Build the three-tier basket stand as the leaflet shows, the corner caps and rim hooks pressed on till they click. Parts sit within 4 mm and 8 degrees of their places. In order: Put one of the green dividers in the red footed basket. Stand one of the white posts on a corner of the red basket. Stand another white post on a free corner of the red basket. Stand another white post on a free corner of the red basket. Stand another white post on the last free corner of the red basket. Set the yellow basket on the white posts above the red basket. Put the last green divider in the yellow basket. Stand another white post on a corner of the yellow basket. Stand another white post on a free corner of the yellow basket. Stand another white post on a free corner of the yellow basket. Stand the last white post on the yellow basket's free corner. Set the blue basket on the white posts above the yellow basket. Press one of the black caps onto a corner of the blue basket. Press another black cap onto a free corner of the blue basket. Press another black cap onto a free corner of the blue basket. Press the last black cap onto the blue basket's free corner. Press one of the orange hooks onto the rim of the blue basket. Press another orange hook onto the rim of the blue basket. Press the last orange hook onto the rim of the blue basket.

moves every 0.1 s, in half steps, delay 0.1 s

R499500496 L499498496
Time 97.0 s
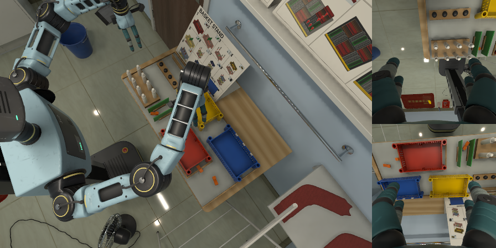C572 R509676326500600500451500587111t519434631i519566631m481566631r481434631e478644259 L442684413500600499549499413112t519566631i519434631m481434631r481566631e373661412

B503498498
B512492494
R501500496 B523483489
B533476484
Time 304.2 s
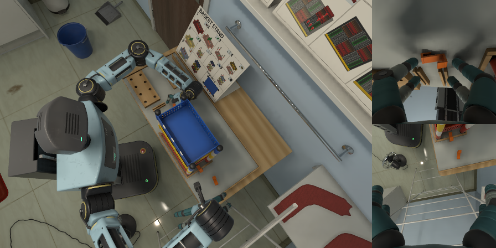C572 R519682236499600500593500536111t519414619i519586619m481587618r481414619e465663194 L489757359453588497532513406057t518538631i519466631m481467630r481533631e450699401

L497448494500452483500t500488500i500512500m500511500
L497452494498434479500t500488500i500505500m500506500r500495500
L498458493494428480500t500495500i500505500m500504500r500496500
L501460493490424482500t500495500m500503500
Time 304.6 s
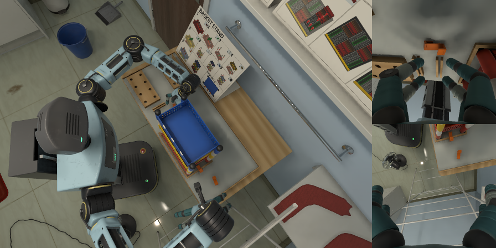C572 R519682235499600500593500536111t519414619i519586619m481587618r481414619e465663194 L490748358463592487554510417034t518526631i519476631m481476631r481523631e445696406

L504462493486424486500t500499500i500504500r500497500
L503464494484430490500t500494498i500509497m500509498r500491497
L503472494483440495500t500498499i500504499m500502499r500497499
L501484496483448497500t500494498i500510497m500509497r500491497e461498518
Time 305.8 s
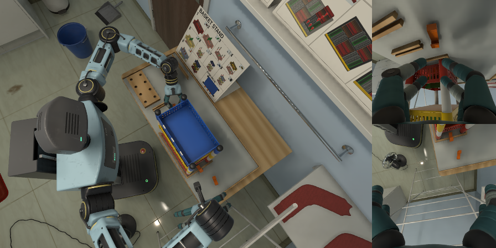C572 R519682236499600500593500536111t519414619i519586619m481587618r481414619e465663194 L493747356514579440598498519025t518521631i519480631m481480631r481520631e416700420

hold
L497502500500498500500
L497500500
hold
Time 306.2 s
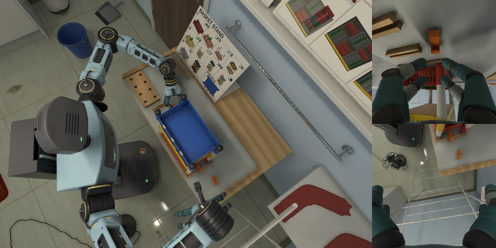C572 R519682236499600500593500536111t519414619i519586619m481587618r481414619e465663194 L494750356517576437597500526025t518521631i519480631m481480631r481520631e414701420

L499502499
L500514500500496500500
L500528500500492500500
L501536501500490500500
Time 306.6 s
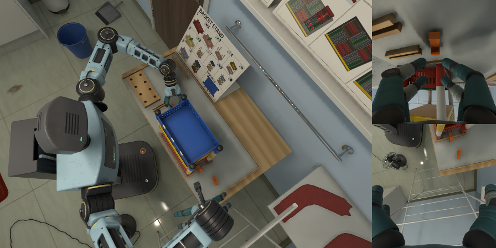C572 R519682236499600500593500536111t519414619i519586619m481587618r481414619e465663194 L494751356518576437596500527025t518521631i519480631m481480631r481520631e414701420

L500536500500490500500
L500524500
hold
L499502499500498500500
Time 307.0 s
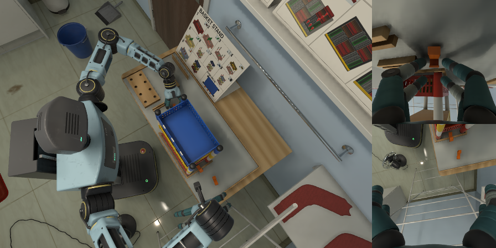C572 R519682236499600500593500536111t519414619i519586619m481587618r481414619e465663194 L494757356521576438595500532025t518521631i519480631m481480631r481520631e413702420

Lt500495500i500504501m500504501r500495500
hold
Lt500495500i500504500m500505500r500495500
Lt500495500i500506500m500506500r500494500
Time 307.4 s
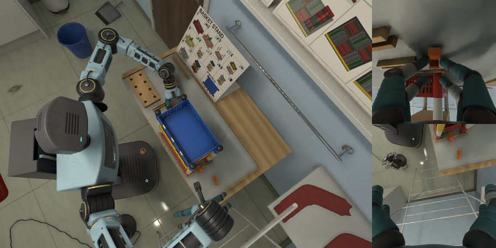C572 R519682236499600500593500536111t519414619i519586619m481587618r481414619e465663194 L494757356521576438594500533018t518516631i519482631m481483631r481517631e413702420

Lt500495500i500506500m500506500r500495500
Lt500495500m500506500r500495500
Lt500499500i500501500m500506500r500494500
Lm500506500r500495500
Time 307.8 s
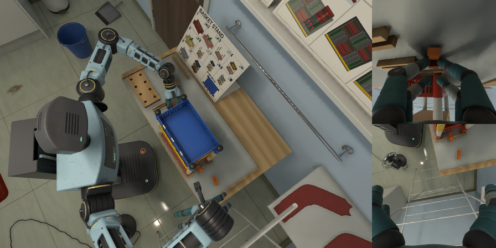C572 R519682236499600500593500536111t519414619i519586619m481587618r481414619e465663194 L494757356521576438594500533010t518512632i519486632m481489631r481511631e413702420

Lm500506500r500494500
Lt500494498i500509497m500507497r500493497
Lt500492497i500511496m500507496r500493496
Li500511496m500507496r500493496
hold
